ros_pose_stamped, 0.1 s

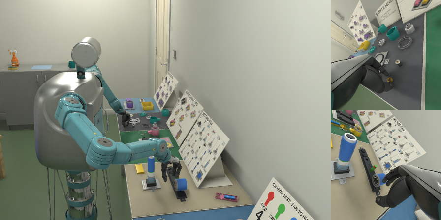R 482 -201 133, 0 0 -100, 71 70 0, 44, tips 15 17 124, 23 76 125, 6 76 125. L 171 706 16, -1 0 -100, -50 -87 0, 11, tips 15 -30 125, 15 -69 126, 6 -43 74. Base. Camera 440 -1494 920, 1 94 -34, 100 0 2
right_pose: {position: {x: 0.4817, y: -0.2009, z: 0.1330}, orientation: {x: -0.387, y: -0.922, z: 0.002, w: 0.001}}
right_gripper: {position: 0.0443}
right_thumb: {thumb_x: 0.0151, thumb_y: 0.0169, thumb_z: 0.1242}
right_index: {index_x: 0.0235, index_y: 0.0762, index_z: 0.1253}
right_middle: {middle_x: 0.0063, middle_y: 0.0763, middle_z: 0.1253}
left_pose: {position: {x: 0.1715, y: 0.7058, z: 0.0156}, orientation: {x: 0.966, y: -0.259, z: -0.003, w: 0.001}}
left_gripper: {position: 0.0114}
left_thumb: {thumb_x: 0.0153, thumb_y: -0.0296, thumb_z: 0.1246}
left_index: {index_x: 0.0152, index_y: -0.0686, index_z: 0.1260}
left_middle: {middle_x: 0.0065, middle_y: -0.0435, middle_z: 0.0743}
base: {forward: 0.0000, left: 0.0000, turn_left: 0.000}

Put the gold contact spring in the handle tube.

right_pose: {position: {x: 0.4820, y: -0.2011, z: 0.1330}, orientation: {x: -0.387, y: -0.922, z: 0.002, w: 0.000}}
right_gripper: {position: 0.0445}
right_thumb: {thumb_x: 0.0152, thumb_y: 0.0164, thumb_z: 0.1242}
right_index: {index_x: 0.0237, index_y: 0.0767, index_z: 0.1253}
right_middle: {middle_x: 0.0063, middle_y: 0.0755, middle_z: 0.1252}
left_pose: {position: {x: 0.1715, y: 0.7053, z: 0.0148}, orientation: {x: 0.966, y: -0.260, z: -0.002, w: 0.002}}
left_gripper: {position: 0.0036}
left_thumb: {thumb_x: 0.0153, thumb_y: -0.0346, thumb_z: 0.1246}
left_index: {index_x: 0.0152, index_y: -0.0606, index_z: 0.1260}
left_middle: {middle_x: 0.0065, middle_y: -0.0435, middle_z: 0.0745}
